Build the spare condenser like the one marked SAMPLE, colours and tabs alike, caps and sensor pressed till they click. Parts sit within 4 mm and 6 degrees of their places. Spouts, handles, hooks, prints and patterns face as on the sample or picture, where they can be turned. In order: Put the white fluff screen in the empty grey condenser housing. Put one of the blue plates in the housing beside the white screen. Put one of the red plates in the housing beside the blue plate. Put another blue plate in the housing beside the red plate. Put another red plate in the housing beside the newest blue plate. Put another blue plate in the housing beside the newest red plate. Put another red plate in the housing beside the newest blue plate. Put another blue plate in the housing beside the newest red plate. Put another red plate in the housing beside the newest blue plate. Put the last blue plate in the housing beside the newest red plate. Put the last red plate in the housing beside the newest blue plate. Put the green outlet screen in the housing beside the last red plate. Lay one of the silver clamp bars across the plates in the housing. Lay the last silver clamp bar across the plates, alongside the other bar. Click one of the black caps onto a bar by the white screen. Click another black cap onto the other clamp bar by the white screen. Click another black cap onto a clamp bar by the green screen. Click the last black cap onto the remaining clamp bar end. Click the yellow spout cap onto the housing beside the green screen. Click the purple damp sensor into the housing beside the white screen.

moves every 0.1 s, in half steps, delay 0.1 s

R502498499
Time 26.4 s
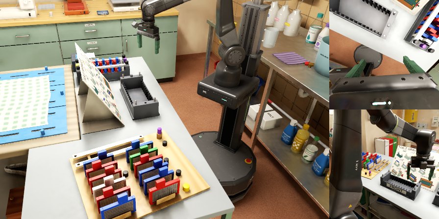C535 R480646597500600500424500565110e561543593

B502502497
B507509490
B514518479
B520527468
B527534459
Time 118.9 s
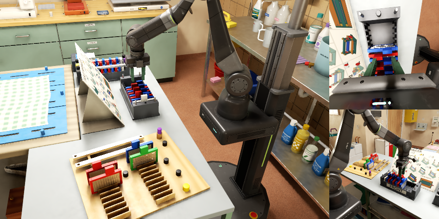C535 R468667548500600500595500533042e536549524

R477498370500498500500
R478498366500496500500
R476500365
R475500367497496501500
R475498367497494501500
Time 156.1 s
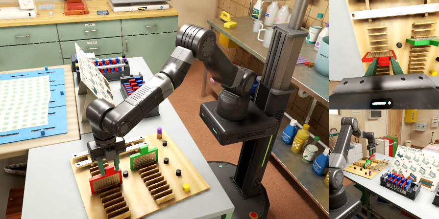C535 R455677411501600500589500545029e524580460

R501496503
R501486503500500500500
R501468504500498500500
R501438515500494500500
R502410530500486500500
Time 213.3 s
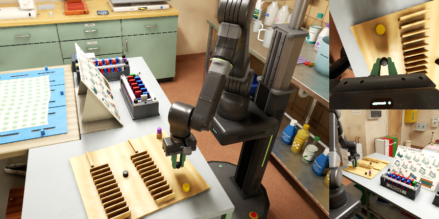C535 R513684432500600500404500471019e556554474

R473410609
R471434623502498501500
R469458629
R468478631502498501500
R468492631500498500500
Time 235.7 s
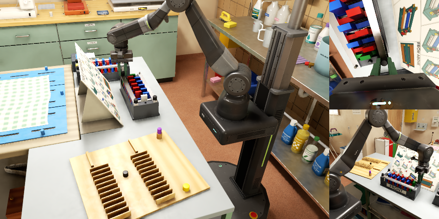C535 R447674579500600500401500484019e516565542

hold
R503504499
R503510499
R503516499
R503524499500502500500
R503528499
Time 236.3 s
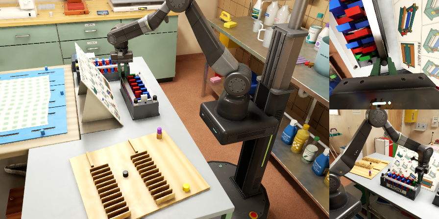C535 R447675579500600500401500484019e515565542

R503530499
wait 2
R503522499
R503518499
R503510499
R503502499
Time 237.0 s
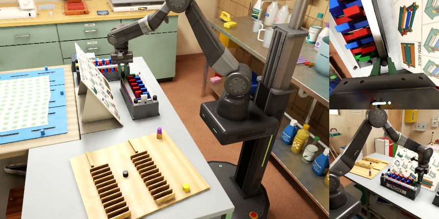C535 R447675579500600500401500485019e515566542

R503498499
R503496499
hold
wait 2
R503494499
R503490499
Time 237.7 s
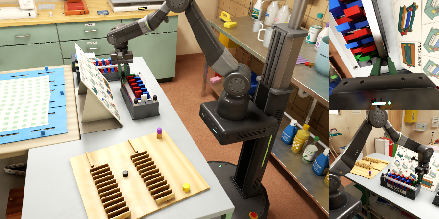C535 R447675579500600500401500485019e515565542

R503486499
R503486499
R501490498
R501496498
R503504499
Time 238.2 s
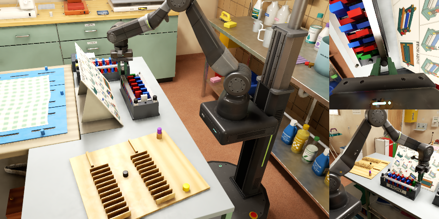C535 R447672579500600500401500485019e516564541

R503508499
R503508499
R503506499
hold
hold
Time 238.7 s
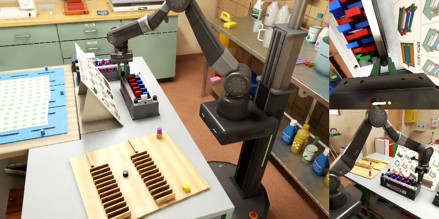C535 R447674579500600500401500485019e515565542

hold
R503498499500500500517
hold
hold
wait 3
R503492499
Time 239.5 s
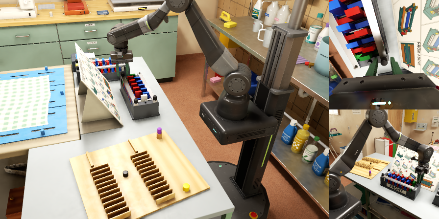C535 R447674579500600500401500485036e515565542

R503482499
R503476499
R503476499
R503480499
hold
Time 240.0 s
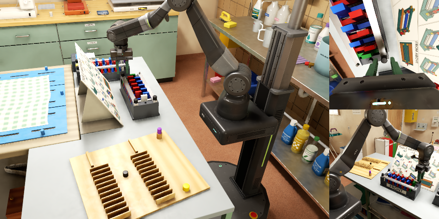C535 R447670579500600500401500485036e517563541

hold
R503500499500500500464
hold
hold
hold
hold
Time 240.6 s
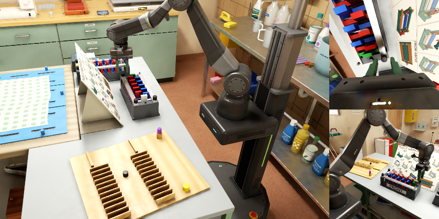C535 R447669579500600500401500485019e517563541

hold
hold
R503502499
R503506499
R503512499
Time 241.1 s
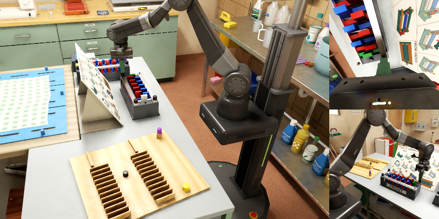C535 R447670579500600500401500485000e517564541

R503516499
R503522499
R503528499
R503532499
R501532496
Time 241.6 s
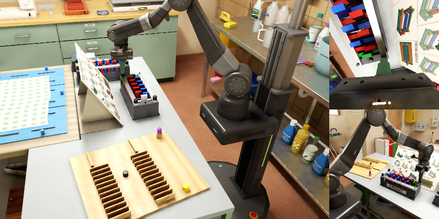C535 R447671579500600500401500485000e516564541

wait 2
R501528498
R501522498
R503510499
R503500497
R503496497
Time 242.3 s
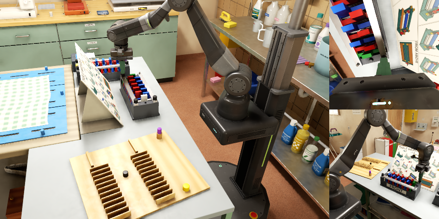C535 R447671579500600500401500485000e517564541

R501492496499500502536
hold
hold
hold
hold
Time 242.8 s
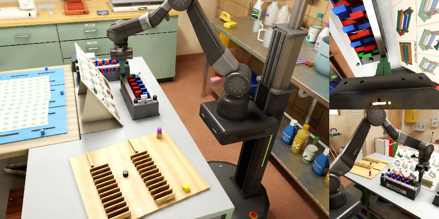C535 R447670579500600500401500485021e517563541

hold
hold
R502502501
R502510501
R503518499
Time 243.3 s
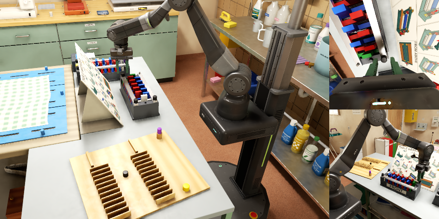C535 R447672579500600500401500485036e517564541

R503522499
R503516499
R503508499
R503502499
hold
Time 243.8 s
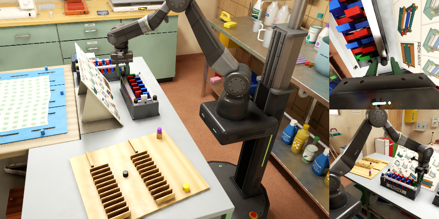C535 R447675579500600500401500485036e515565542

R503500499500500500464
hold
hold
hold
hold
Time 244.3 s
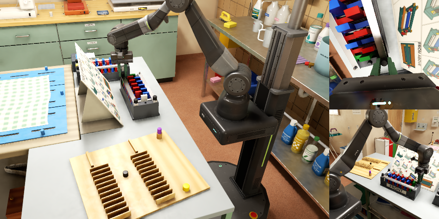C535 R447675579500600500401500485019e515565542

hold
hold
hold
R503496499
hold
hold
hold
hold
R503494499
hold
hold
R503494499500500500517
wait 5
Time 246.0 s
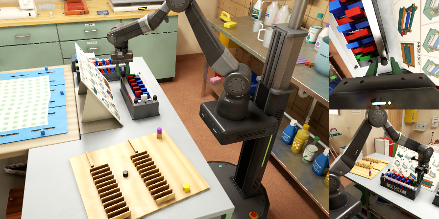C535 R447674579500600500401500485036e515565542

R503490499
R503476499
R503466492
R503466484
R507474462
R512488432
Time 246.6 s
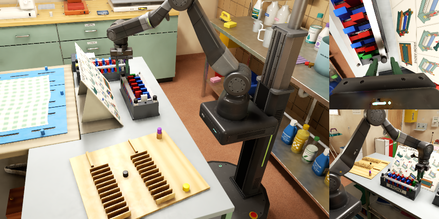C535 R447668576500600500401500485036e519562539

R514496403
R519498382
R518498371
R520498367
R520498367500502500500
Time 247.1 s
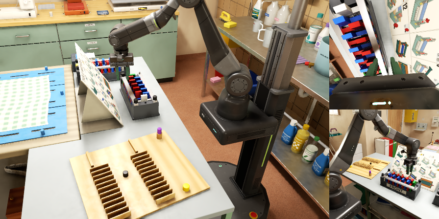C535 R451667548500600500401500485036e525556524

R520498367
R519498369
R519498369
R520498367498502499500
R520498367
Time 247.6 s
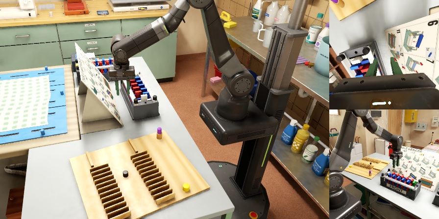C535 R455667512500600501401500486036e530553509

R519500369
R519500369
R517498369500502500500
R517498369
R517498369497502501500
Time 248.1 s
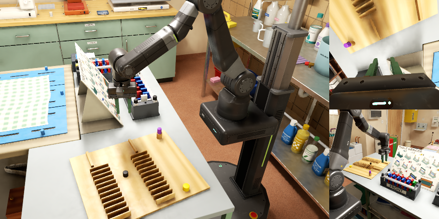C535 R460667476500600501401500488036e533555494

R519500369
R518508371
R518522371
R516542379
R515564393
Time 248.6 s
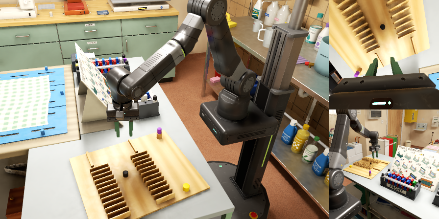C535 R465671441500600500401500488036e533563476

R513574418
R508572446
R505554472
R503532492
R502512501
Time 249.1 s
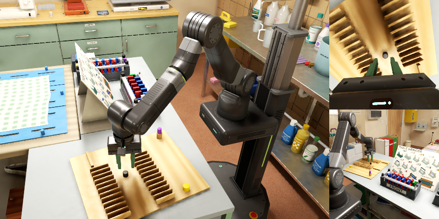C535 R467688424500600500401500488036e529573464

hold
hold
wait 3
R501500504
R498500506
hold
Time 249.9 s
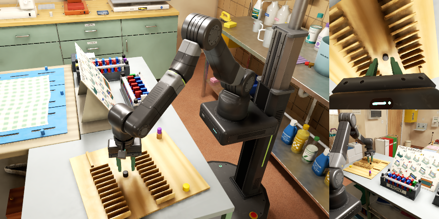C535 R467689424500600500401500488036e528573464

hold
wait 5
R499502502
R498512499
R496522499
R498526499
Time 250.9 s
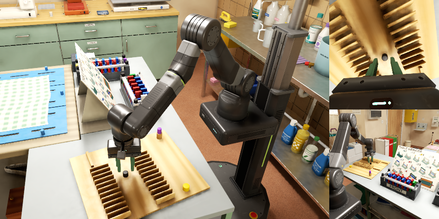C535 R466691424500600500401500488036e527575463

R500524500
R501516503
R501508503500502500464
hold
R501500503500500500500
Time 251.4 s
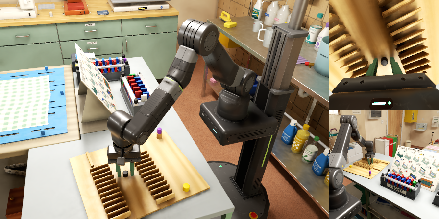C535 R466696424500600500401500489036e526577462

R501498503
hold
hold
R501496503
R501486504
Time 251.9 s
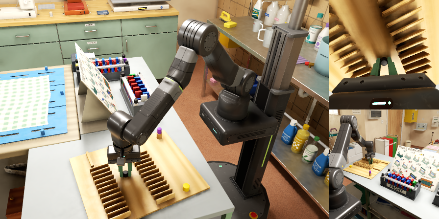C535 R466696424500600500401500489019e526577462

R501468511
R502436532
R503408560
R503400590
R504408613
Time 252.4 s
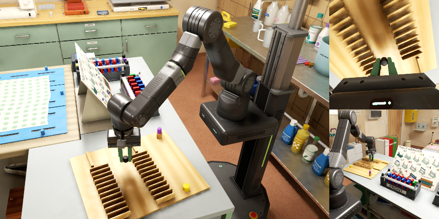C535 R466676439500600500401499489019e531565474

R504428626501502498500
R504450632501504498500
R503474634
R503490634502504501500
R503498634502504501500
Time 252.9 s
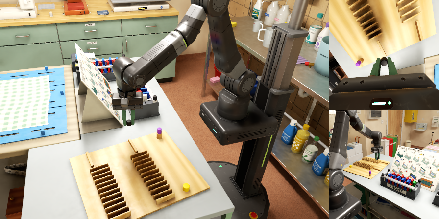C535 R467667470500600499400500491019e537553494

R503500634502504501500
R504500632502504501500
R504498632502506501500
R504498632
R504500632500504500500
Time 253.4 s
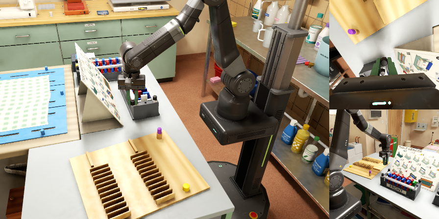C535 R467667506500600500400500495019e539549509

R504500632500506500500
R503498634
R503498634502504501500
R504500632503504499500
R504500632503504499500
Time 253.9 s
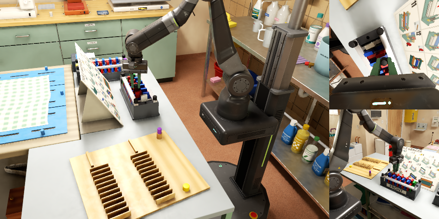C535 R468667542500600499400500500019e537549523

R502500632
R502498632502502501500
R503500628502502501500
R503502615
R503504596
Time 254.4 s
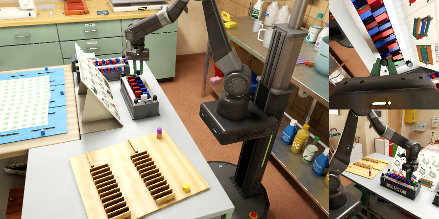C535 R469667576500600499400500502019e532553538

R502502568
R501500540
R501500517
R503500505
hold
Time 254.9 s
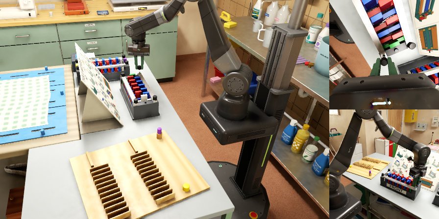C535 R469668587500600500400500502019e530555544

hold
R501498498500502500500
hold
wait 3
R503500497
R504500495
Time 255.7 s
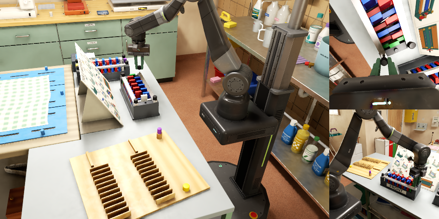C535 R468668587500600500400500503019e530555544

hold
hold
hold
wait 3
R503506499
R503516499
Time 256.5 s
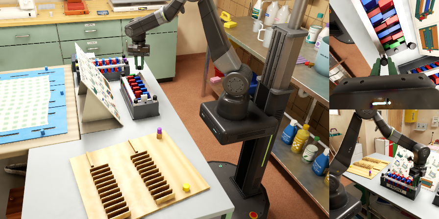C535 R469669586500600500400500502019e530555543

R503522499
R501524498
R501516498
R503508499
R503502499
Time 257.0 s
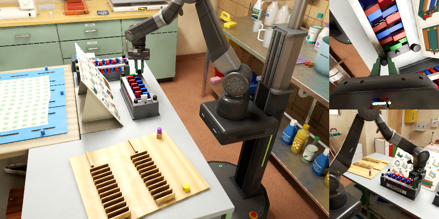C535 R469674586500600500400500502019e528557544

hold
hold
R503498499500500500517
hold
hold
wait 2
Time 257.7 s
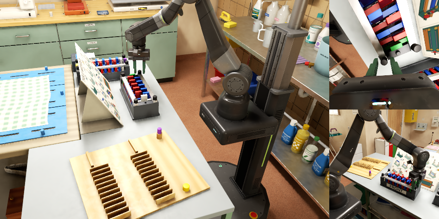C535 R469674586500600500400500503036e527557545

R503488499
R503478499
R503476497
R501480496
R501486498
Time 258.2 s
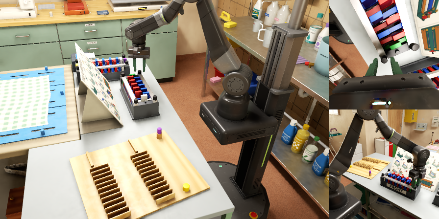C535 R469670586500600500400500503036e530556544

hold
hold
R503500499500500500464
hold
R503498499
hold
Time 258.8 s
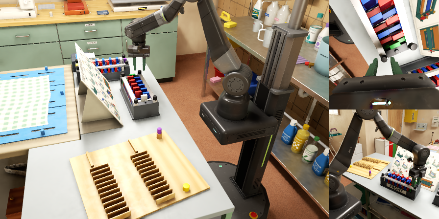C535 R469669586500600500400500502036e530555544

hold
hold
hold
R503502499
R503506499
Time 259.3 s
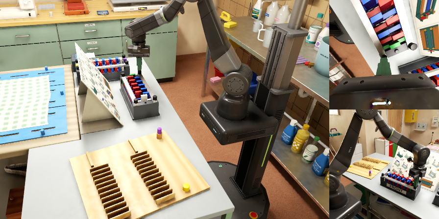C535 R469670586500600500400500502000e530555544

R501512498
R501516498
R501522498
R503528499
R501530498
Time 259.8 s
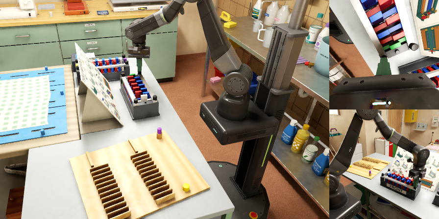C535 R469671586500600500400500502000e529556544

R501532498
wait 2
R501528498
R501522498
R501510498
R501500498
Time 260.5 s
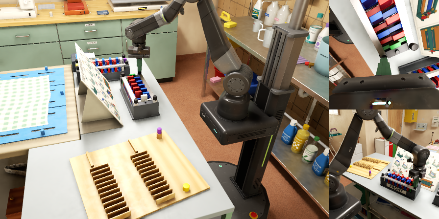C535 R469671586500600500400500502000e529556544

R501496498
R501492498499500502536
hold
hold
hold
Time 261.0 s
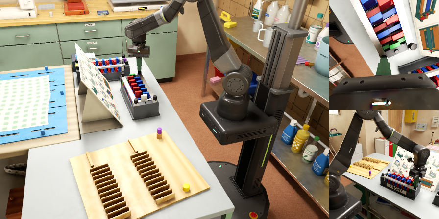C535 R469670586500600499400500503010e530556544

hold
hold
hold
R503504499
R503510499
R503518499
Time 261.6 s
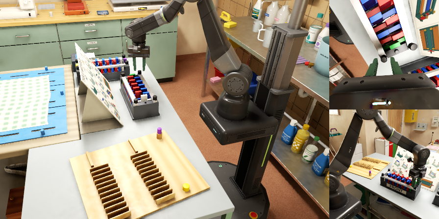C535 R469671586500600499400500502036e529556544

R503520499
R503516499
R502510501
hold
R503500499
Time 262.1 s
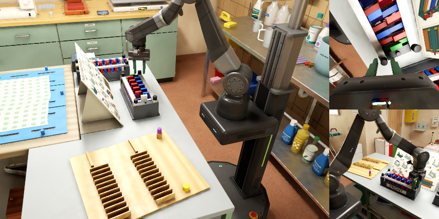C535 R469675586500600499400500502036e527557545

R503498499502500501464
hold
hold
hold
hold
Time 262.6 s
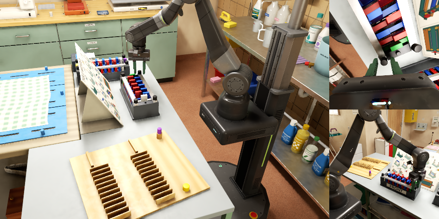C535 R469675586500600500400500502019e527557545

hold
hold
hold
hold
R503496499
hold
hold
R503496499500500500517
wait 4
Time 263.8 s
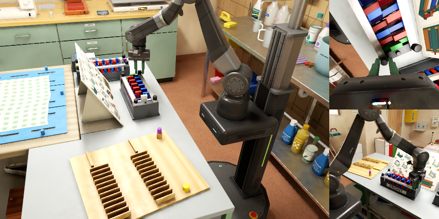C535 R469674586500600500400500503036e528557545

hold
R501490496
R501476496
R504468493500500500504
R508468484
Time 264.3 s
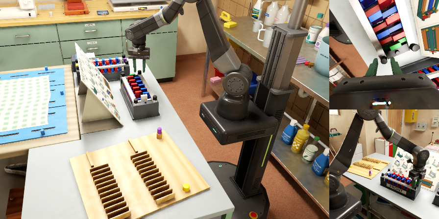C535 R469671586500600500400500503036e530555544

R513476460
R521488431500498500500
R528496406
R535498385
R538498376
